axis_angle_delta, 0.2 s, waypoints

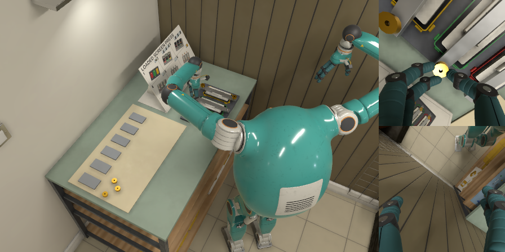R 267 -349 1153, 0 0 -100, 0 100 0, 126, tips 0 -75 146, 12 74 147, -12 74 147. L 560 231 858, 0 0 -100, -100 -2 0, 12, tips 0 16 144, 12 -19 146, -12 -7 144. Base. Camera -711 571 2262, 60 -15 -79, -23 -97 0

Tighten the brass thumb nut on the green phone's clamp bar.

right position: 0.0 -0.1 0.0
left position: 0.0 -0.3 0.0; rotation: -0.33 -0.04 -0.94 0.4; gripper: 0.0; thumb: 0.0 -2.0 -1.0; index: 0.0 2.3 -0.9; middle: 0.0 0.3 -0.1
base: 0.0 0.0 0.0
